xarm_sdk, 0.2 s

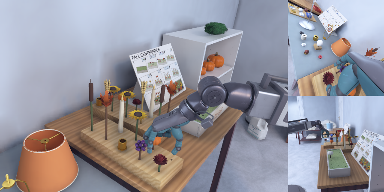R 670 114 131, 0 0 -100, 99 12 0, 59, tips 15 11 122, 24 84 123, 6 85 123, -9 31 79, -18 32 71. Base. Camera 647 707 579, 14 -89 -42, -98 -20 9
arm.set_servo_cartesian([670.5, 113.9, 130.7, 179.9, -0.2, 97.0])
arm.set_gripper_position(538)
arm.move_thumb(15.1, 10.8, 122.0)
arm.move_index(23.8, 84.5, 123.0)
arm.move_middle(6.3, 84.8, 123.1)
arm.move_ring(-8.6, 31.0, 78.7)
arm.move_little(-18.5, 31.9, 70.8)
base.move(0.0, 0.0, 0.0)

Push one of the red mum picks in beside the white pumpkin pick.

arm.set_servo_cartesian([670.9, 111.3, 108.8, 179.9, -0.2, 97.0])
arm.set_gripper_position(512)
arm.move_thumb(15.1, 12.8, 122.0)
arm.move_index(23.8, 82.5, 123.0)
arm.move_middle(6.3, 82.8, 123.1)
arm.move_ring(-8.9, 30.6, 78.1)
arm.move_little(-18.0, 32.2, 71.2)
